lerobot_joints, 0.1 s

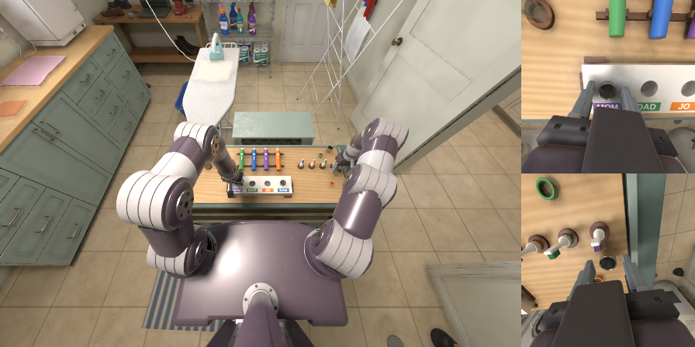R joints 29 70 2 75 0 33 -29, 490 -424 62, 0 1 -100, 0 -100 -1, 52. L joints -10 22 67 78 18 0 -18, 412 123 64, 21 -4 -98, -18 -98 0, 48. Torso joints 852. Base. Head 0 60. Camera 10 -2 861, 50 0 -87, 0 -100 0
{"right_j1.pos": 28.8, "right_j2.pos": 70.1, "right_j3.pos": 2.4, "right_j4.pos": 74.6, "right_j5.pos": 0.5, "right_j6.pos": 33.0, "right_j7.pos": -29.1, "right_grip.pos": 55, "left_j1.pos": -10.5, "left_j2.pos": 21.9, "left_j3.pos": 67.4, "left_j4.pos": 78.4, "left_j5.pos": 18.3, "left_j6.pos": 0.0, "left_j7.pos": -17.9, "left_grip.pos": 51, "t1.pos": 852.5, "forward.pos": 0.0, "left.pos": 0.0, "turn_left.pos": 0.0, "pan.pos": 0.0, "tilt.pos": 60.2}

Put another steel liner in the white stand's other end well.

{"right_j1.pos": 28.7, "right_j2.pos": 71.4, "right_j3.pos": 2.5, "right_j4.pos": 73.5, "right_j5.pos": 0.5, "right_j6.pos": 32.7, "right_j7.pos": -29.1, "right_grip.pos": 29, "left_j1.pos": -10.4, "left_j2.pos": 22.6, "left_j3.pos": 66.7, "left_j4.pos": 78.8, "left_j5.pos": 18.3, "left_j6.pos": 0.0, "left_j7.pos": -17.9, "left_grip.pos": 62, "t1.pos": 852.6, "forward.pos": 0.0, "left.pos": 0.1, "turn_left.pos": 0.0, "pan.pos": 0.1, "tilt.pos": 60.2}
